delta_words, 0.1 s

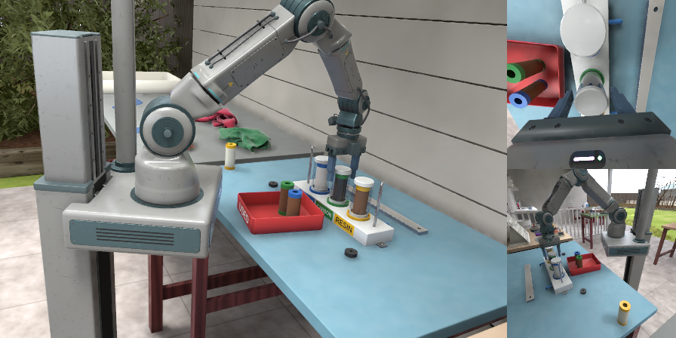R 293 431 1195, -1 100 0, 90 1 45, 70. Base. Camera 557, 3 34 94, 100 -7 0

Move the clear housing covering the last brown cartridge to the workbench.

R up 19 tipaway 0
